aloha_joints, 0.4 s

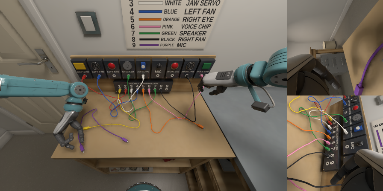R joints 125 75 -108 130 75 -53 -2, 490 -272 196, 35 -24 -90, 57 82 0, 11, tips 15 28 124, 16 65 125, 6 43 74. L joints 113 44 -132 99 127 -99 157, 326 280 54, -52 -44 -73, 64 -77 1, 11, tips 15 -28 124, 16 -66 125, 6 -43 74. Torso joints 238. Base. Head 0 46. Camera 178 0 493, 70 0 -72, 0 -100 0
[1.969, 0.775, -2.310, 1.732, 2.223, -1.732, 2.732, 0.12, 0.015, -0.028, 0.124, 0.016, -0.066, 0.125, 0.006, -0.043, 0.074, 2.189, 1.309, -1.880, 2.262, 1.301, -0.927, -0.034, 0.12, 0.015, 0.028, 0.124, 0.016, 0.065, 0.125, 0.006, 0.043, 0.074, 0.238, 0.000, 0.000, 0.000, 0.000, 0.801]

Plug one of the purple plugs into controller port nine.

[1.878, 0.731, -2.315, 1.679, 2.177, -1.678, 2.709, 0.11, 0.016, -0.028, 0.124, 0.016, -0.065, 0.125, 0.006, -0.043, 0.074, 2.189, 1.309, -1.880, 2.262, 1.301, -0.927, -0.034, 0.11, 0.015, 0.028, 0.124, 0.015, 0.066, 0.125, 0.006, 0.043, 0.075, 0.238, 0.000, 0.000, 0.000, 0.002, 0.801]
